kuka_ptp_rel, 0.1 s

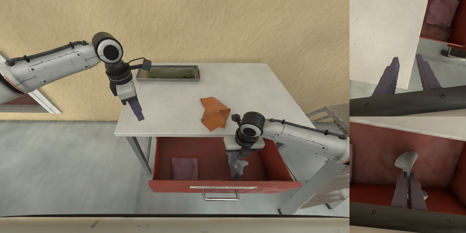R joints 50 52 -79 109 59 -86 58, 367 -270 734, -5 -13 -99, 0 -99 13, 5. L joints 81 36 -81 94 86 -89 -13, 489 143 911, 0 -11 -99, -94 -34 4, 39. Torso joints 366. Base. Head 0 52. Camera 145 0 1328, 62 0 -79, 0 -100 0

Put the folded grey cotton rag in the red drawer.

R: PTP_REL {A1 -0.16, A2 -1.56, A3 -0.82, A4 -1.05, A5 -1.39, A6 -0.92, A7 0.89}
R: GRIP(0.0)
